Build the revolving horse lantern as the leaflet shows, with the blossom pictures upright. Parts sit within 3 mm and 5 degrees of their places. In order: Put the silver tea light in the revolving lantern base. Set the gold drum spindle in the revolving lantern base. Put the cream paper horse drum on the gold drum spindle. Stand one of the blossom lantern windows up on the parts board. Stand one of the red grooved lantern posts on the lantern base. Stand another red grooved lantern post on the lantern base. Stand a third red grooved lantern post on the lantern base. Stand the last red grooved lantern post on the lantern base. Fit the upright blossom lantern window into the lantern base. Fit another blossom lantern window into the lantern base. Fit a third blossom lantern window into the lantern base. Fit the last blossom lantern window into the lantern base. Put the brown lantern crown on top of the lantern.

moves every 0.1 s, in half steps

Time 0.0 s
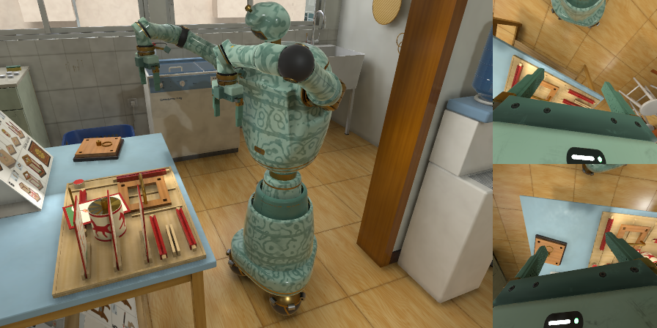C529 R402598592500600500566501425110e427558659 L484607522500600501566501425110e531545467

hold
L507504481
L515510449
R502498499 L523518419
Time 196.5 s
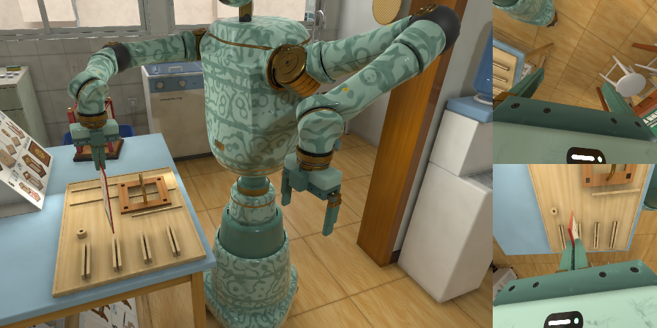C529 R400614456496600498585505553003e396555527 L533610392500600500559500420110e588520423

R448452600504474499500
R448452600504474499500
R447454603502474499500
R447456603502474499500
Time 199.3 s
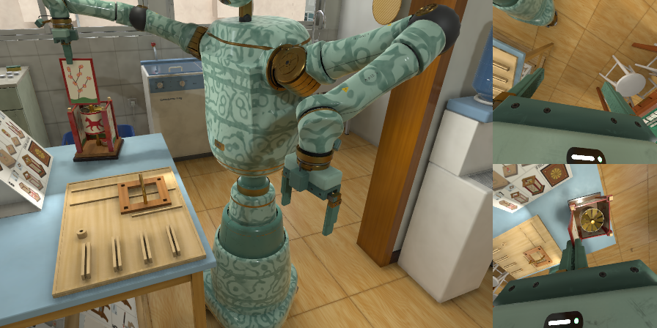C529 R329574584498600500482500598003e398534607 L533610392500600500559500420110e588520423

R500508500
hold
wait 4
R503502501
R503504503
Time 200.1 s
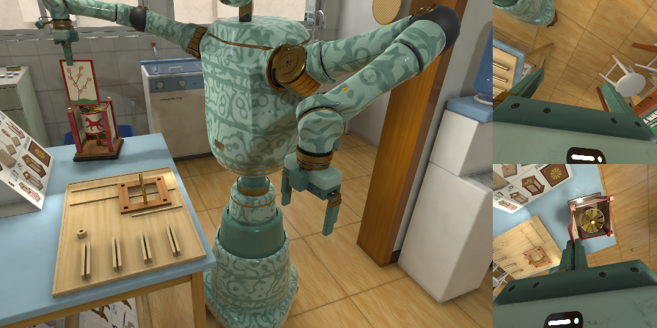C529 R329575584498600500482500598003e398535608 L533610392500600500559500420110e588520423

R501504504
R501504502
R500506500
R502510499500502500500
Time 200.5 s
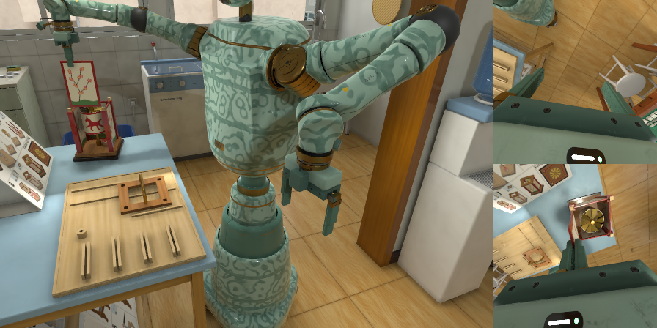C529 R329576585498600500482500598003e398536608 L533610392500600500559500420110e588520423

R503510501
R501510502
R500510500
R500510500
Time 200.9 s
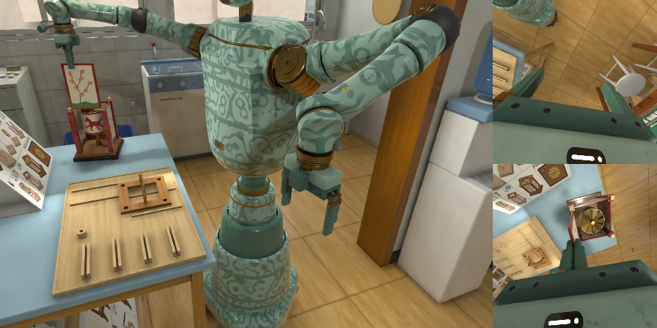C529 R329578585498600500483499599003e398537609 L533610392500600500559500420110e588520423

R500510500
R500510500
R502510499
R503510501
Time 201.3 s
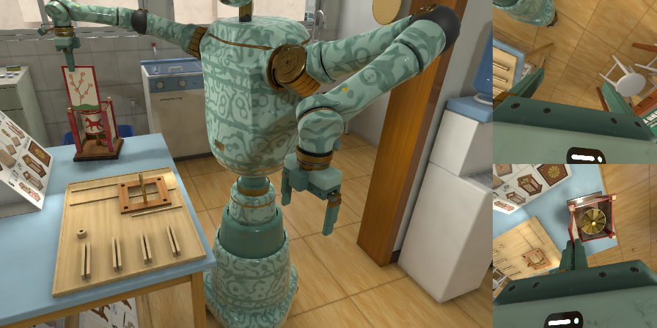C529 R329581584498600500483500599003e398538609 L533610392500600500559500420110e588520423

R501510502
R500510500
R500506500
hold
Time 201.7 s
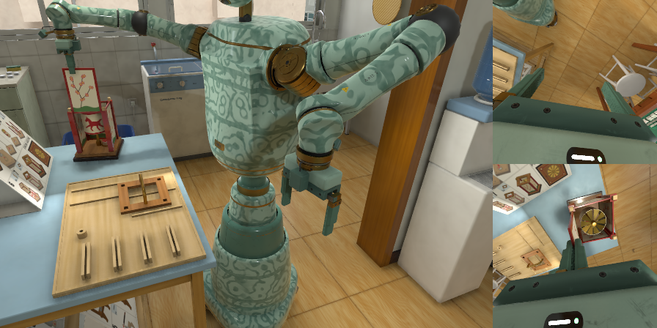C529 R329583585498600500483500599003e398539610 L533610392500600500559500420110e588520423

hold
R500526500
R500552500
R501574502499500498500
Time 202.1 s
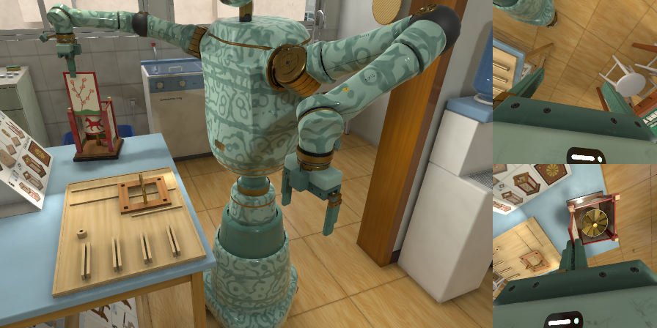C529 R329588584498600500483499599003e398541610 L533610392500600500559500420110e588520423

R499580503
R501584502
R500584500500500500500
R500584500
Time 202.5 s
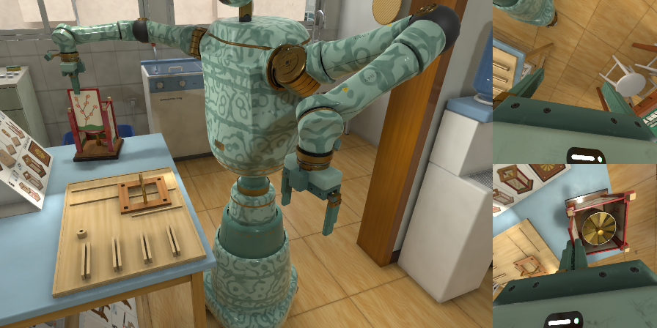C529 R329606585499600500483500599003e398546610 L533610392500600500559500420110e588520423

R498582501
R499572503500500500500
R499560503
R501546502
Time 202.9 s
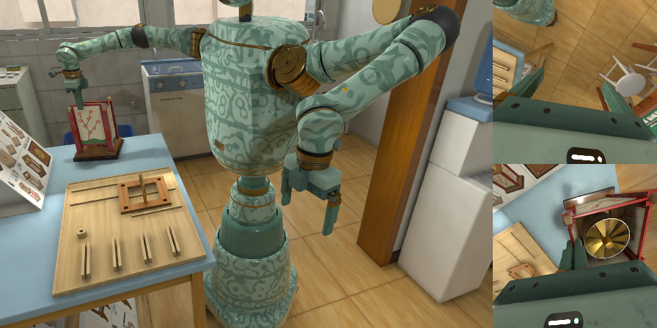C529 R329622585500600500483500599003e396551608 L533610392500600500559500420110e588520423

R501534502
R500524500
R500518500
hold
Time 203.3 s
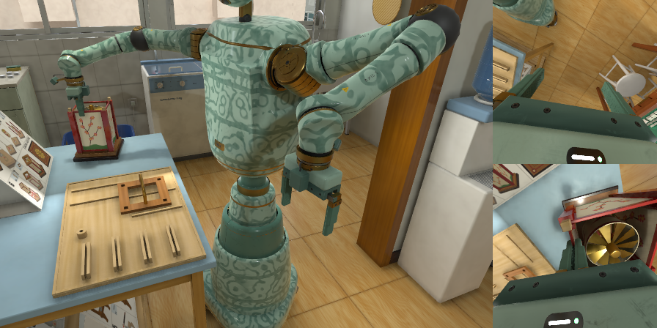C529 R329628585500600500483500599003e396553607 L533610392500600500559500420110e588520423

R501502502
hold
hold
R501500502500500500510
R501500502500500500509
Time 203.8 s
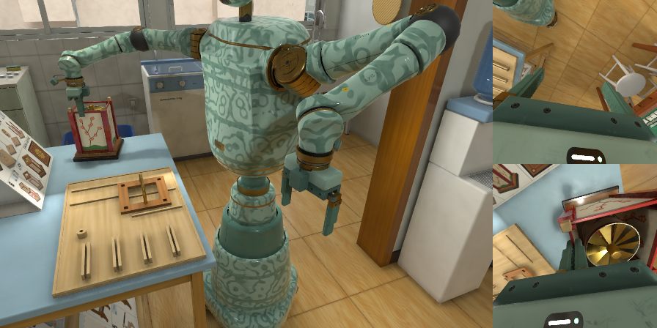C529 R329628585500600499483501599005e396554607 L533610392500600500559500420110e588520423

hold
hold
hold
hold
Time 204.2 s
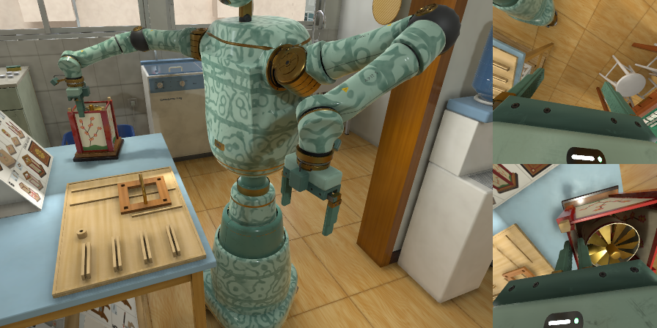C529 R329628585500600499483501599012e396554607 L533610392500600500559500420110e588520423

hold
R500468500e501482504
R499438498
R499424498
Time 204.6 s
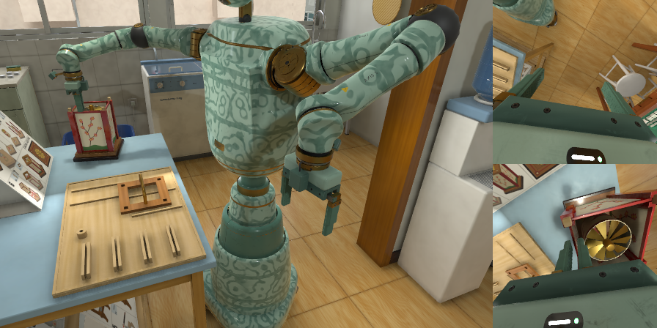C529 R329620585499600499483500599012e396551608 L533610392500600500559500420110e588520423

R502430499
R500456500
R500484500
hold
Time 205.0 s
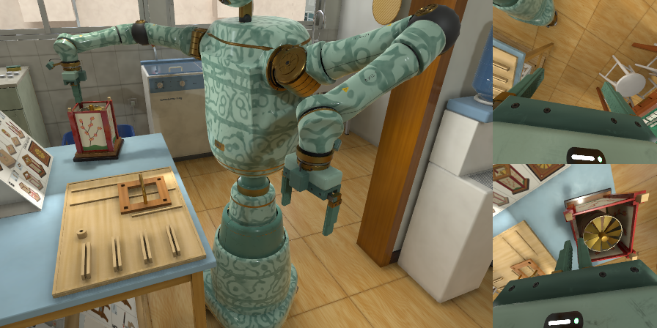C529 R329612585500600500483500599012e397548609 L533610392500600500559500420110e588520423

hold
B500500499
B499495489
B498488473
B497480456
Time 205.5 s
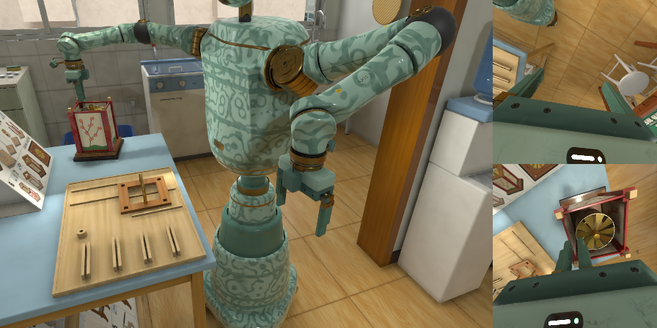C529 R330612592499600500487500599012e399548615 L527610393500600500557500418110e584520422

B496475444
B495473440
B495476445
B497481458
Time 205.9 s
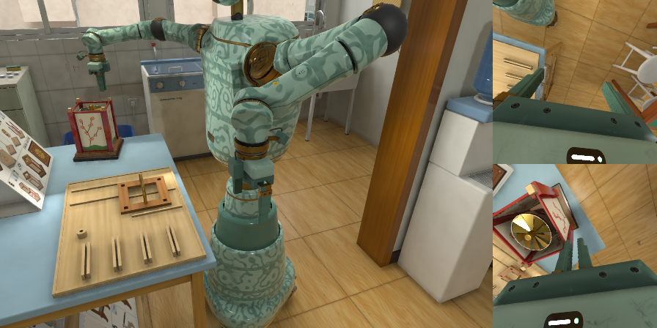C529 R339613631500600499503501600012e411548642 L501610402500600500542500409110e561520421

B499489476
hold
hold
hold
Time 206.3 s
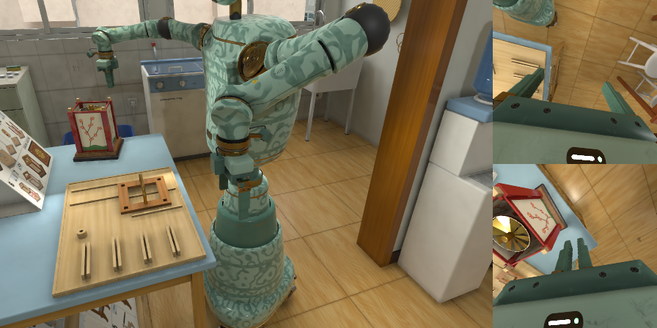C529 R342613640500600500507500600012e414548648 L494610405500600500538500408110e555520421

hold
hold
hold
hold
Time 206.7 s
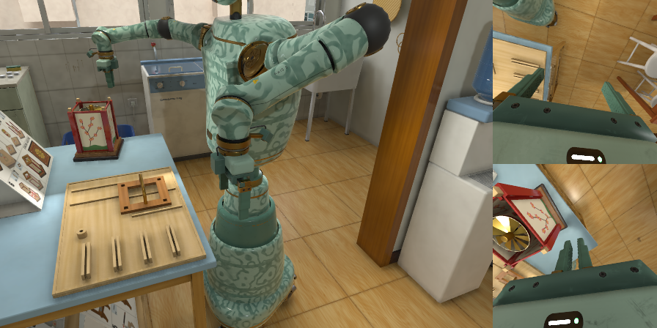C529 R342613641500600500507500600012e414548648 L494610405500600500539500408110e555520421

R502498499
hold
hold
R516498470500508500526
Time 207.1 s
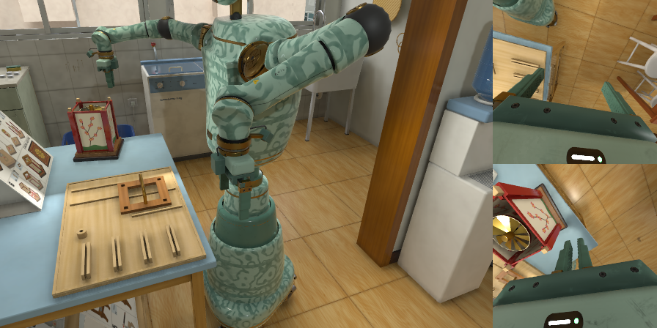C529 R342613640500600500507500600012e414548648 L494610405500600500539500408110e556520421

R532498435500516500500
R546500406501520502500
R552502393503524501500
R554508386502526499500
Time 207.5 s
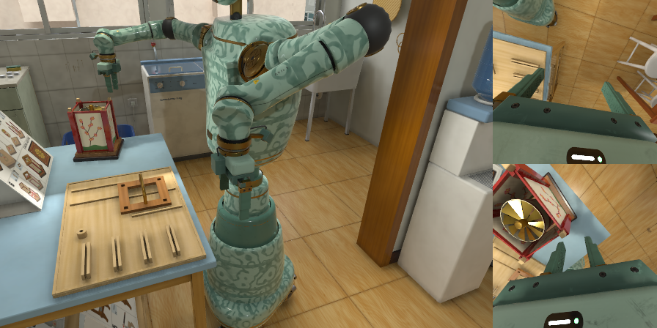C529 R351613623499600501521499598038e418548651 L494610405500600500539500408110e556520421

R553512384500528500500
R556518386500528500500
R556520386500526500500
R557524388500526500500e467498469
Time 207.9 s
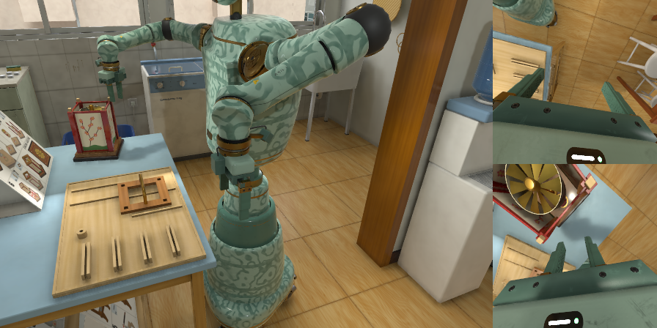C529 R362616599498600503540498592038e415549648 L494610405500600500539500408110e556520421

R556526386500526500500e459500458
R556528386501526502500e455502451
R555530388501526502500
R555532388500526500500
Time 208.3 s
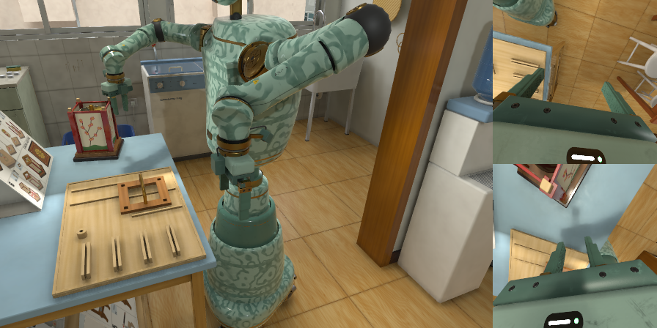C529 R374622576498600504556498583038e405550638 L494610405500600500539500408110e555520421

R555534388500526500500
R553534389499526503500
R555536388499526503500
R555540390501526502500e462534394
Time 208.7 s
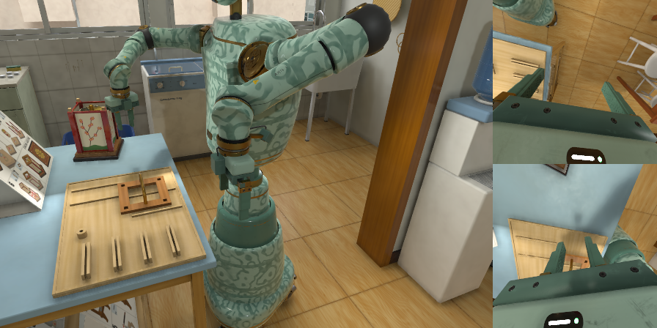C529 R385629553497600505571498570038e396555620 L494610405500600500539500408110e555520421

R553542391501526502500e470536392
R551542391499526503500e480540391
R551544391499526503500
R551544391501524502500
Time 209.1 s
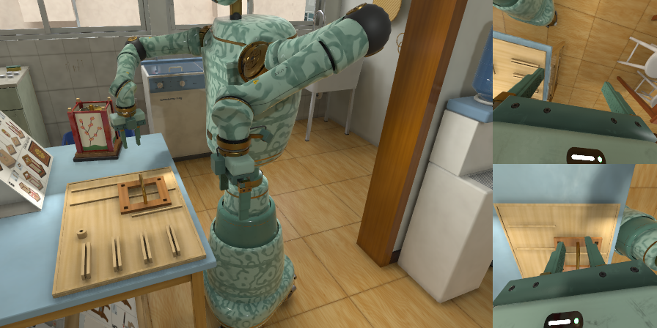C529 R397638530497600507583499556038e391563597 L494610405500600500539500408110e555520421

R552544393501524502500
R547540403499522503500
R539536418499518503500
R529528438499514503500
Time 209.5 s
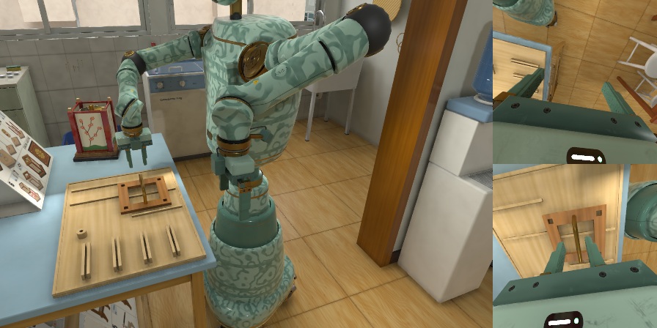C529 R407647511497600508591499542038e394572575 L494610405500600500539500408110e556520421

R521520455499510503500
R511514475498506501500
R504508492
R500506500
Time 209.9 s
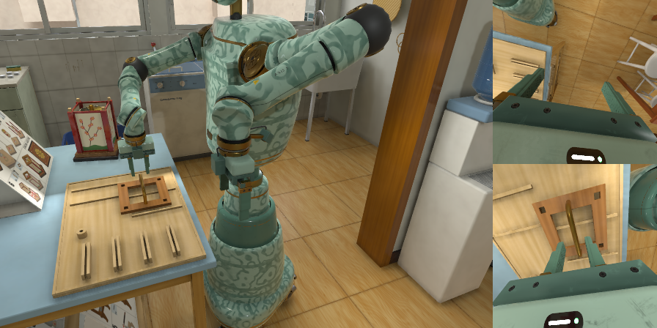C529 R410650504497600508593500537038e397576569 L494610405500600500539500408110e556520421

hold
R500502500
hold
hold
hold
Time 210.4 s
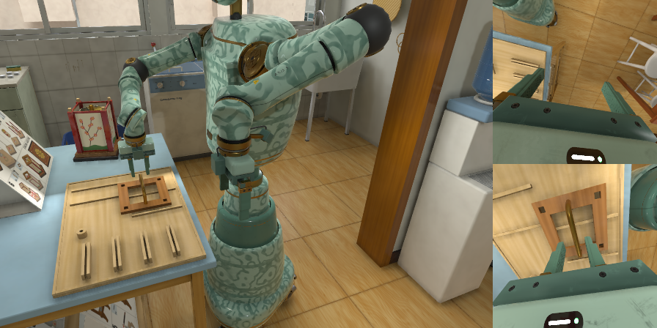C529 R410651504497600507593500537038e397576569 L494610405500600500539500408110e556520421

R501522502
R501542504499500503500
R501546502
R501536502
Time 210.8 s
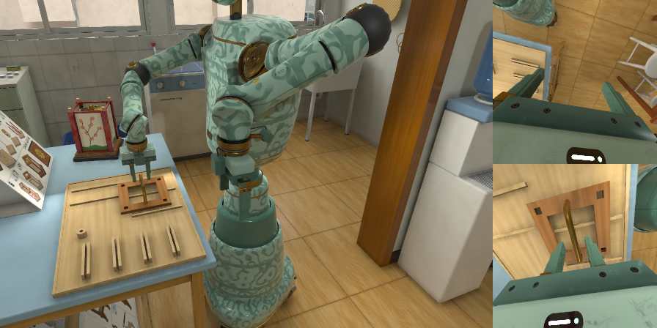C529 R410658505496600507593501537038e399580569 L494610405500600500539500408110e556520421

R500526500
R500520500
R500510500
hold
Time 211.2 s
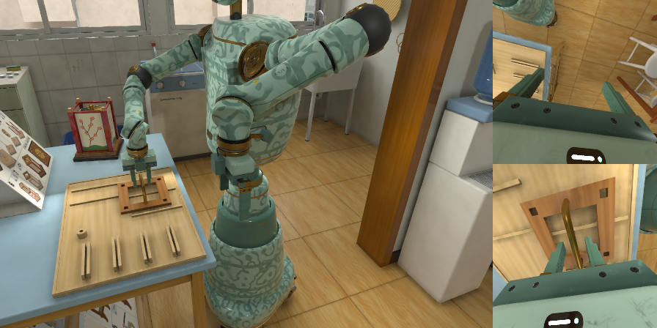C529 R410662505496600507593501537038e400583569 L494610405500600500539500408110e556520421

hold
R501500502500500500462
hold
hold
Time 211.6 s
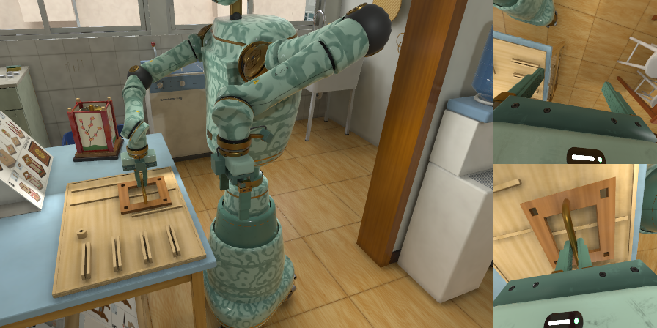C529 R410662505496600507593501537011e400583569 L494610405500600500539500408110e556520421

hold
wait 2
R502484499
R501468502
R490452509
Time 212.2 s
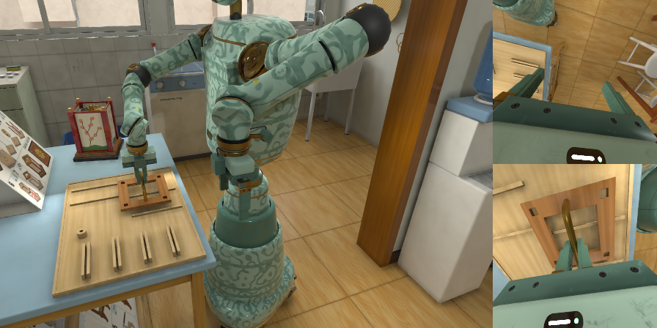C529 R410658505496600507593501537011e399581569 L494610405500600500539500408110e556520421

R482444523499502498500
R467434542497504499500
R454428559498504501500
R447424569500504500500
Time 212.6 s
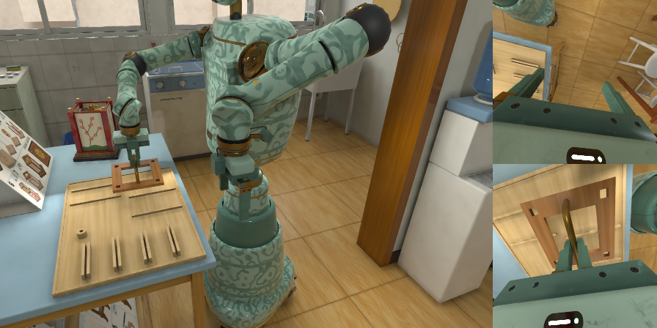C529 R402644514496600505594502535011e394573580 L494610405500600500539500408110e556520421

R443422573500504500500
R443420573500504500500
R443422573500506500500
R442424575499506498500
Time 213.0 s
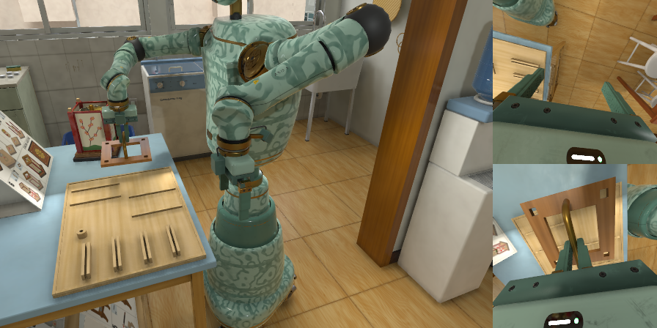C529 R390628530497600505595501532011e391561597 L494610405500600500539500408110e556520421

R440424576497504499500e506444580
R441424578498504501500
R441424578500506500500
R440426576500506500500
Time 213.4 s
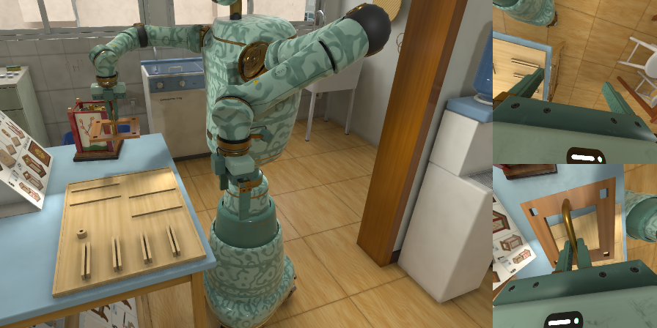C529 R377613546498600504596501529011e393551613 L494610405500600500539500408110e556520421

R438428576498504501500
R438432581498504501500
R436438583498506501500
R431456587500506500500
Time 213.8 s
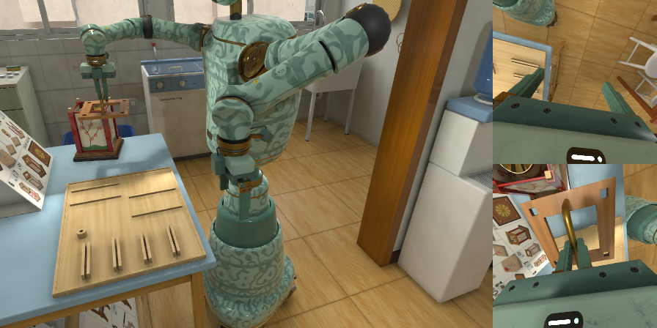C529 R364600562498600502597502526011e398544625 L494610405500600500539500408110e556520421

R429474592500506500500
R425492595498506501500
R425504595498506501500
R426510597500506500500
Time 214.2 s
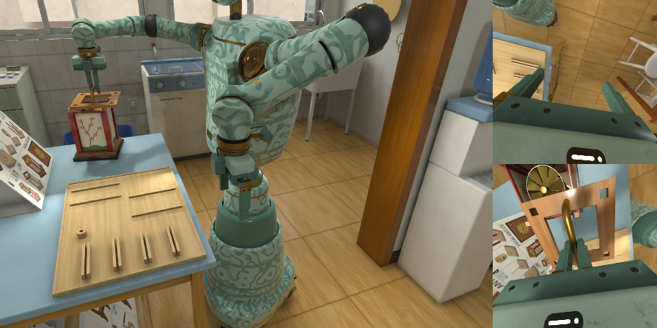C529 R348599581499600500598501522011e401544632 L494610405500600500539500408110e556520421

R427512595501506502500
R434512584501506502500
R445510572501506502500
R459506555
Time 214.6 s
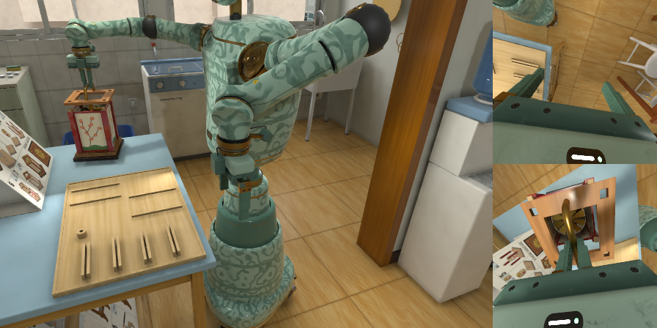C529 R335601598499600500598501518011e401545631 L494610405500600500539500408110e556520421

R470506539501502502500
R483510520
R494516506
R500512500500500500500
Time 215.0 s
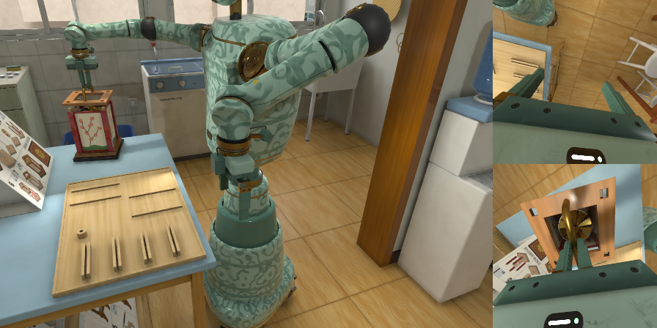C529 R332604601498600500598502518011e400546630 L494610405500600500539500408110e556520421

R502506499
R503502501
hold
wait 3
R500498500
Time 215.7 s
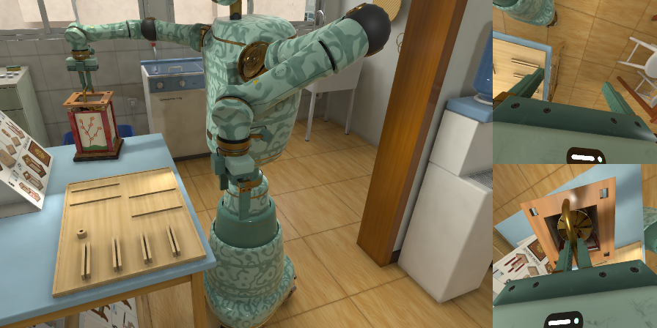C529 R332605601498600500598502518011e400547630 L494610405500600500539500408110e556520421

R498500501
R498502501
R500502500
R500504500
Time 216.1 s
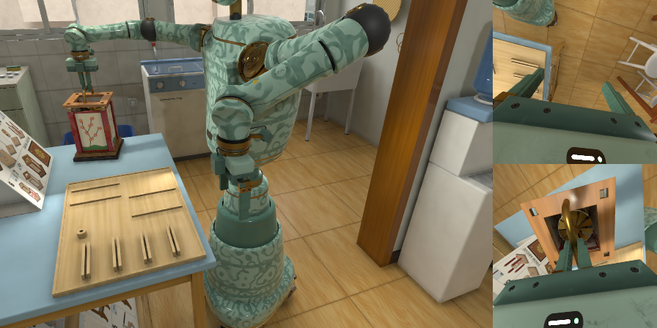C529 R332606601498600500598502518011e400547630 L494610405500600500539500408110e556520421

R500506500
R500506500
R503506501
R503508501
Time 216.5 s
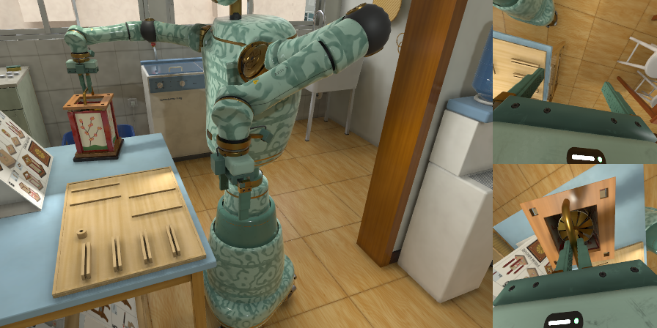C529 R332608601498600500598502518011e400548630 L494610405500600500539500408110e556520421

R502508499
R500508500
R500506500
R502506499
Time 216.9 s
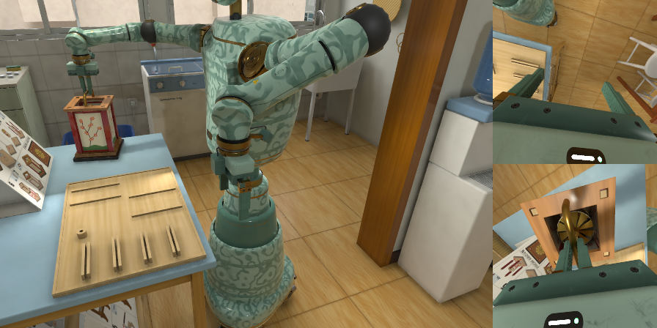C529 R332610601498600500598502518011e400549630 L494610405500600500539500408110e556520421

R502506499
R501506502
hold
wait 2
R500500500
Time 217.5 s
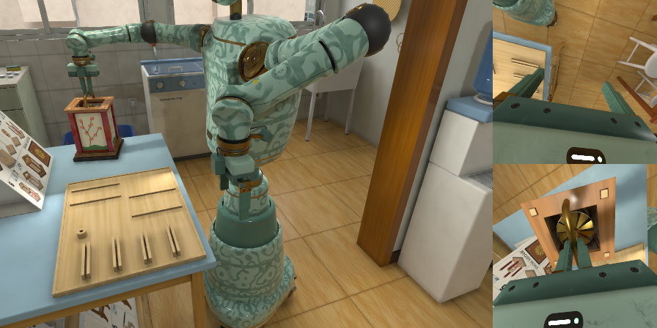C529 R332611601498600499598502518011e400550630 L494610405500600500539500408110e556520421

R500502500
R502504499
hold
R500498500500500500500
hold
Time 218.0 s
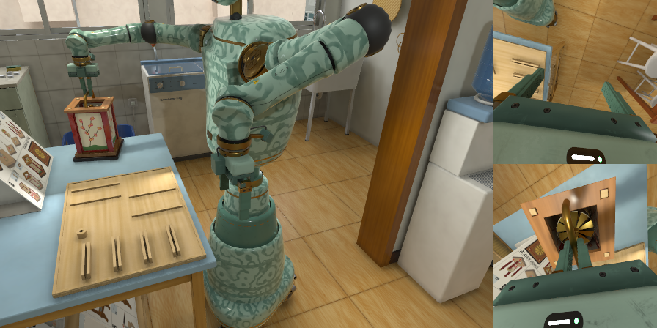C529 R332611601498600499598502518011e400550630 L494610405500600500539500408110e556520421

hold
hold
hold
hold
R501500502502500499527
